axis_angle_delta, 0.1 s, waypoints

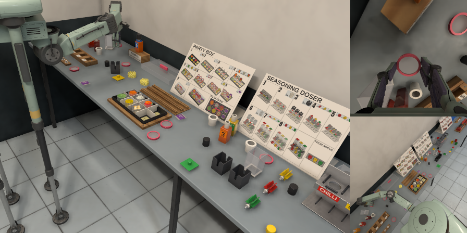R 729 429 87, 0 0 -100, -62 -79 -1, 57. Base. Camera 63 -1466 819, 44 71 -55, 87 -49 7

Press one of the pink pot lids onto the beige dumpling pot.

position: -2.2 -9.6 3.1; rotation: -0.55 0.29 0.78 0.8; gripper: 4.0
base: 0.0 0.0 0.0
